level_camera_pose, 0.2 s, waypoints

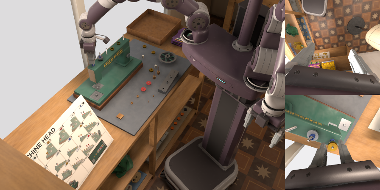R -265 966 1150, -1 100 0, -1 0 -100, 33. L 388 799 567, 0 100 0, 61 0 -79, 94. Base. Camera 1230, -1 73 68, 100 1 0
R434741538499600500499500400033 L597700392500600500561500421094 B500500500

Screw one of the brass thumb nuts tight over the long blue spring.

R434741537499600500545501411033
